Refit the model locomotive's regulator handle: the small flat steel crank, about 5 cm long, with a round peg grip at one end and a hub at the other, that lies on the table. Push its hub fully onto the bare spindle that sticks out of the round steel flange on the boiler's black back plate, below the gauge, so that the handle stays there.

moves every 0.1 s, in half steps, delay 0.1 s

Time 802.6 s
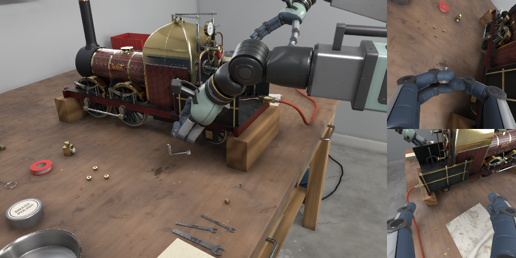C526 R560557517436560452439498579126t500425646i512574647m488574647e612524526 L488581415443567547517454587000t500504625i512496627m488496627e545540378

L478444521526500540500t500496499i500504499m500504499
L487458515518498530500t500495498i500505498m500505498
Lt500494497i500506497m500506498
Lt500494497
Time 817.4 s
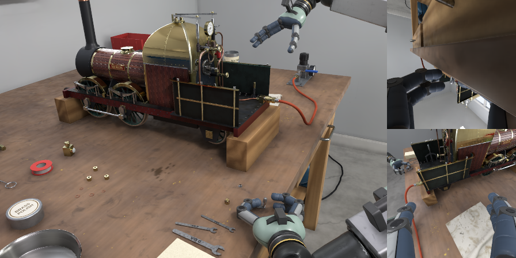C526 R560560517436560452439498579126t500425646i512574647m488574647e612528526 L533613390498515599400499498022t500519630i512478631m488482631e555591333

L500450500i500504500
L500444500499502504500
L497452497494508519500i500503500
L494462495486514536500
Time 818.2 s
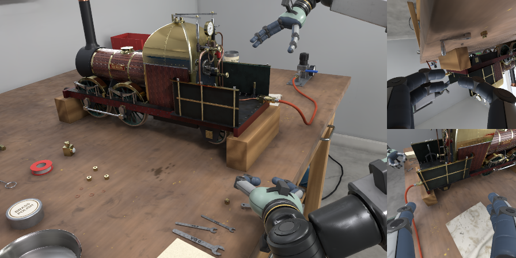C526 R560560517436560452439498579126t500425646i512574647m488574647e612528526 L531601388504527596406467513020t500519630i512482630m488482631e553577333

L490496493475536575500
L491500498478538575500
L494502500480542573500
L497502503482544573500
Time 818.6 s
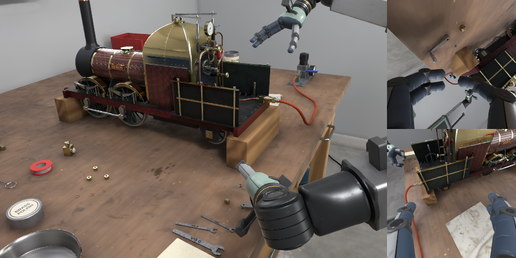C526 R560560517436560452439498579126t500425646i512574647m488574647e612528526 L530601387508545589439432540020t500519630i512482630m488482631e549568336

L500502506485548570500
L505504507488552567500
L507504504489556566500
L509504502493558564500
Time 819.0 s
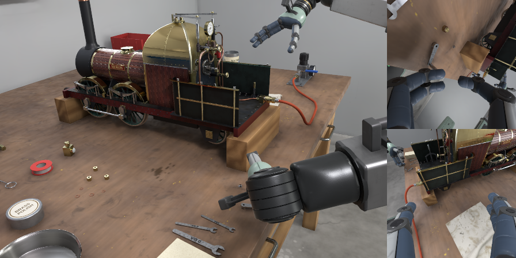C526 R560560517436560452439498579126t500425646i512574647m488574647e612528526 L530602388512555583478420556020t500519630i512482630m488482631e547565339

L510504501494562560500
L508504500496564558500
L507506498496568555500
L506506500496570553500
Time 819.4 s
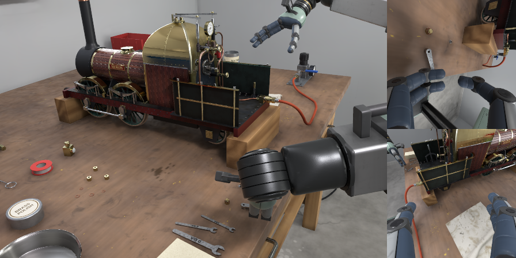C526 R560560517436560452439498579126t500425646i512574647m488574647e612528526 L532604388520563575528423557020t500519630i512482630m488482631e545561343

L503504500495572550500
L501502501497572548500
L499502501497572545500
L497502503497574545500
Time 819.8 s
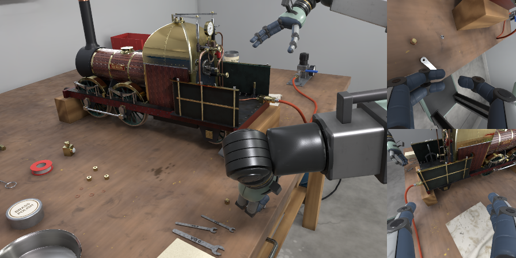C526 R560560517436560452439498579126t500425646i512574647m488574647e612528526 L533605387529572563570439538020t500519630i512482630m488482631e540558348

L496502504495576544500
L495502506495576544500
L493502507496576543500
L493504507496576540500
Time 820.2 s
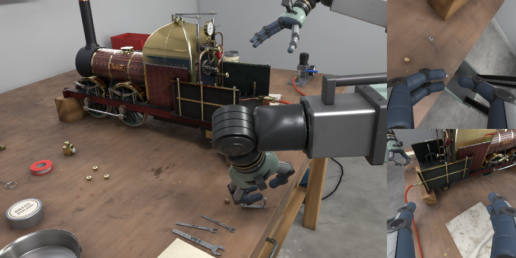C526 R560560517436560452439498579126t500425646i512574647m488574647e612528526 L532606388533583545593464498020t500519630i512482630m488482631e536553358

L492504506496578537500
L490502508496578537500
L489500506496580537500
L489500506496580534500
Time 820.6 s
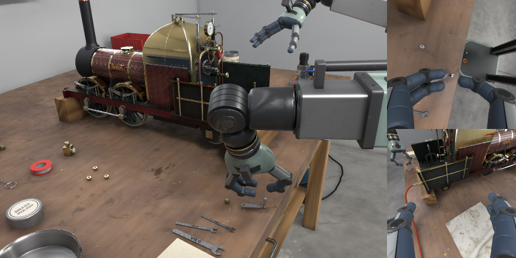C526 R560560517436560452439498579126t500425646i512574647m488574647e612528526 L530607389531591528588484456020t500519630i512482630m488482631e536550366

L489500506495580533500
L486500506495580533500
L487498505495580533500
L487498505496582531500
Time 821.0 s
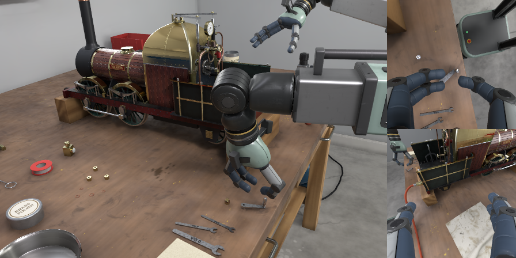C526 R560560517436560452439498579126t500425646i512574647m488574647e612528526 L528607389523596515564496424020t500519630i512482630m488482631e538548373

L487496505494582530500
L487496505494580530500
L489496503494574527500
L490496502495564523500
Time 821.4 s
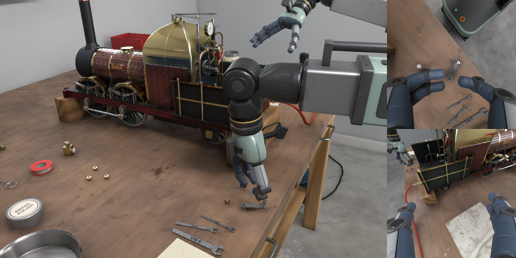C526 R560560517436560452439498579126t500425646i512574647m488574647e612528526 L526607390508600503517501402020t500519630i512482630m488482631e544546379

L493496502497546519500
L496498502498530511500
L497498500499516507500
hold
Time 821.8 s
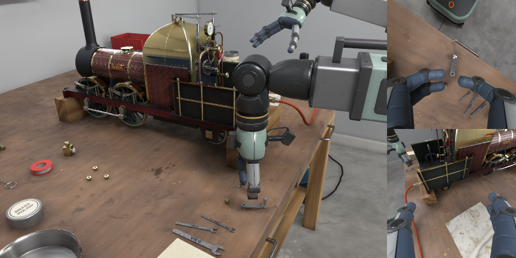C526 R560560517436560452439498579126t500425646i512574647m488574647e612528526 L524607390501600500496500400020t500519630i512482630m488482631e547546380

hold
hold
L501508499
L500520497
L501538496
